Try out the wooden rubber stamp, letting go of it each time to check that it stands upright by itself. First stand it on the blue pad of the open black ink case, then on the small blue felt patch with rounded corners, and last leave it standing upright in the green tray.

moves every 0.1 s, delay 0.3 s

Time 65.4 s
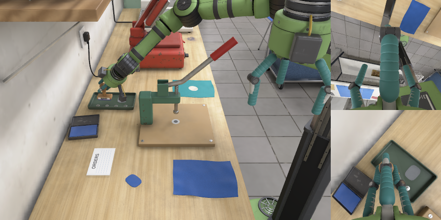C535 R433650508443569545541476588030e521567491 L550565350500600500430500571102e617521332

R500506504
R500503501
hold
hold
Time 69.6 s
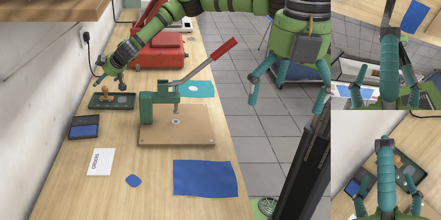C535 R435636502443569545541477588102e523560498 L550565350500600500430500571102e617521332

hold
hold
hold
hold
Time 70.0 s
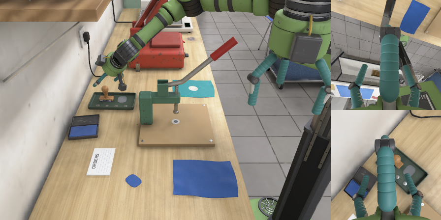C535 R435636502443569545541477588102e523560498 L550565350500600500430500571102e617521332

done
